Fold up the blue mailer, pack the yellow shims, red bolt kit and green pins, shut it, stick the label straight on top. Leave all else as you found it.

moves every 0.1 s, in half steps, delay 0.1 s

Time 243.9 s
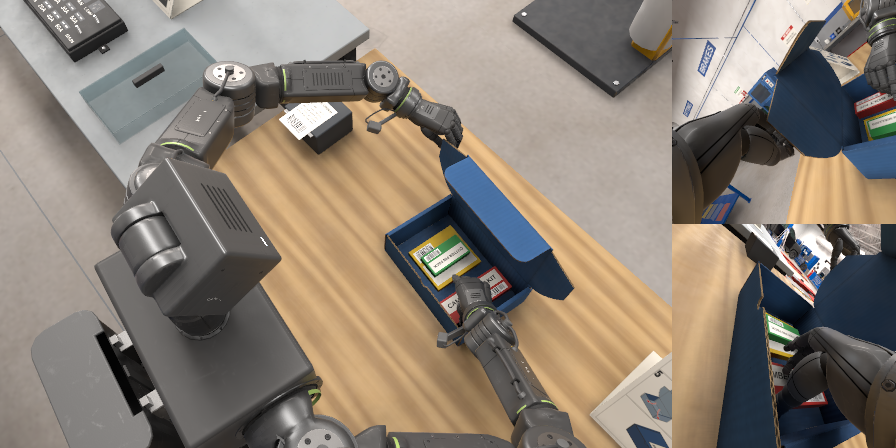C564 R550800354499598518494482598066t513491604i517587605m503552606r490549602l477548592e559715265 L545766424542588479421547539000t513462604i518454605m503458605r490458603l477456591e441720424

R499520494r500495500
R500520493m500495500r500495500
R500520493
hold
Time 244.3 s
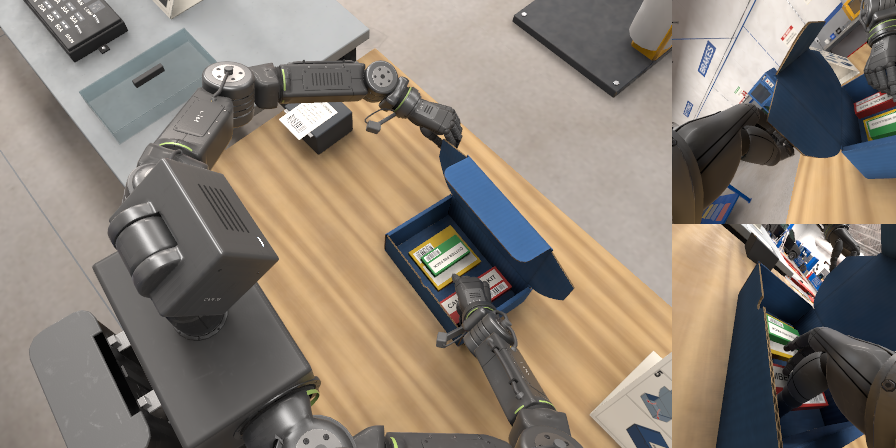C564 R550800355499598519493481598067t512489603i517587605m503551605r490543602l476544592e558715265 L545766424542588479421547539000t513462604i518454605m503458605r490458603l477456591e441720424

L501498498
Rt500505502m500501501r499504501l500503501
Rt501521504i500492502m500497499r500522500l500522500
R500520493t501537503i500484503m500493498 L488500489
R500522493t503548499i500478503m501489497 L463502473
R501522496 L445504456
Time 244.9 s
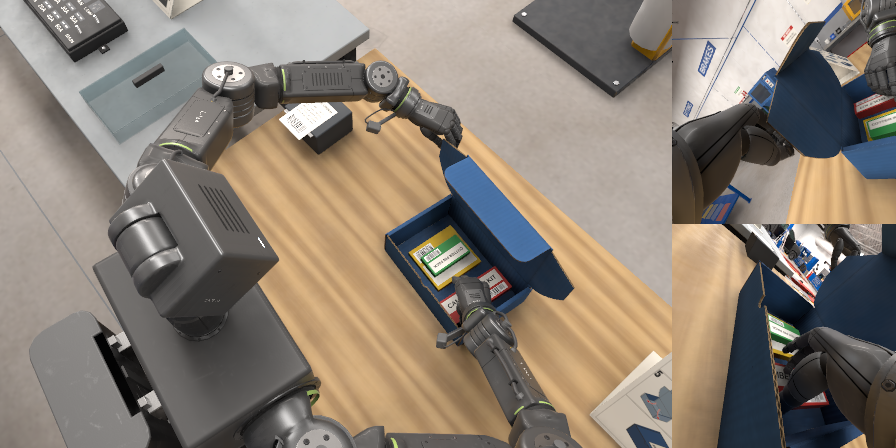C564 R550800354499598519493481598060t511494604i517580607m503553603r489558603l476560593e558716265 L545766423542588479421547539000t513462604i518454605m503458605r490458603l477456591e440720424

R498522499t504543497i500490501 L437506446
L445510437499502502500t501491496i500506498m500503498
R497520505m500497501 L461508429t503477488i499513494m501507496
L484504420t506466478i498520490m501510494e484484506
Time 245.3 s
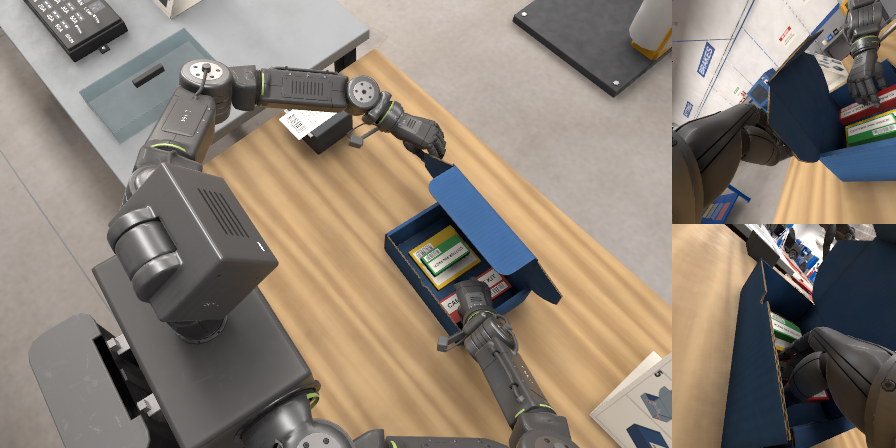C564 R550801353499598518494482598041t508503606i518570608m504544600r490564602l476566592e558716265 L536767416542588480421547539000t512462604i518454605m503458605r490458603l477456591e429719426

R498520503 L508496416t506467478i498520490e510480507
L530492422
R498520503 L548490431
L549492448t506472480
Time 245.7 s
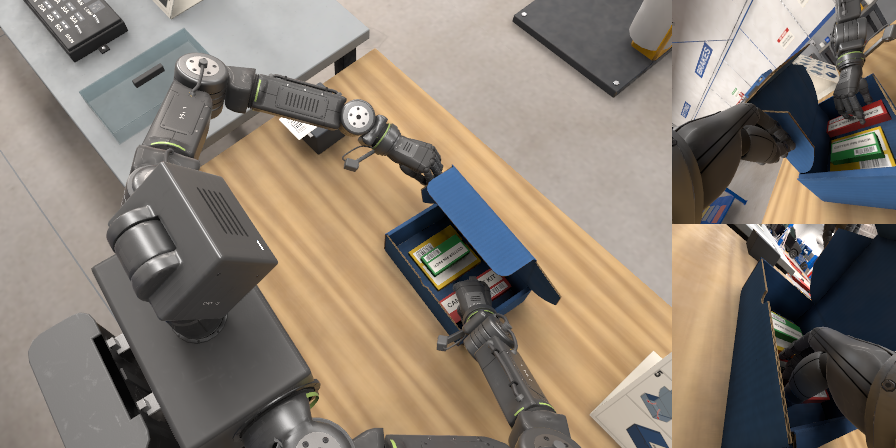C564 R550801353500598517494483598040t507503606i518570609m504542598r490564602l476566592e558716266 L535767402542588479421547539000t512455602i518458604m503459605r490458603l477456591e429717427

R498522503 L534496470
Lt505475483i498516491m501509495
Lt503483489i499511495m501506497
Lt502491494i500506498m500504498
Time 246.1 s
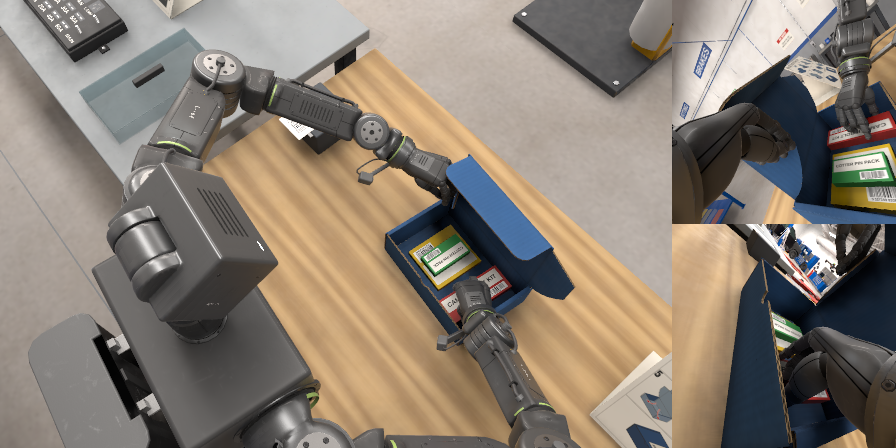C564 R550801353500598518494482598040t507504606i518570608m504542598r490565602l476566592e558716266 L541766395542588479421547540000t512454601i518457605m503459605r490458603l477456591e436715427

Lt500500498i499502500m499502499
Lt498508502i498496502m499500500
Lm500499501
R498508503 L491502506i500498501
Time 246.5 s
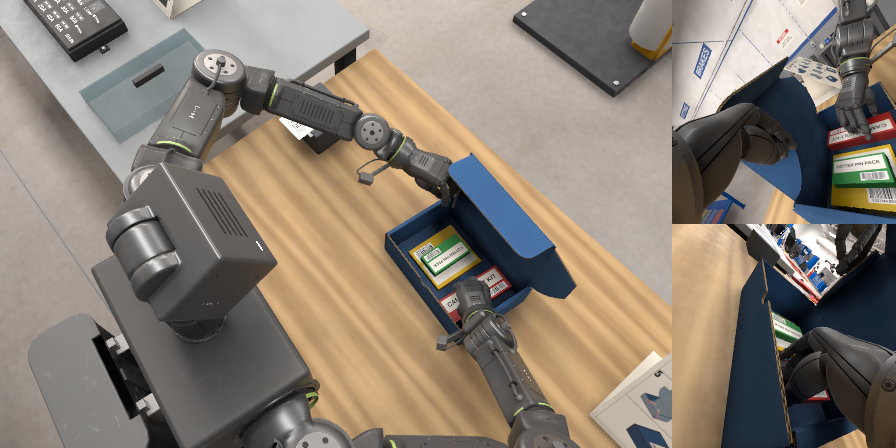C564 R550801353500598518494482598040t507504606i518570608m504542598r490565602l476566592e558716266 L541766394542588479421547540000t512454599i519458605m503460604r490458603l477456591e436715427

R498468503 L456504519502500504500t499506502
R498422506 L425508520504500508500i501498501
R497382508501502503500t505528494r500499500l500499500 L415516498507500514500t498506501
R502374494503502502500t505529480i499471488m500490499r500494500l500494500 L428522471t498506501
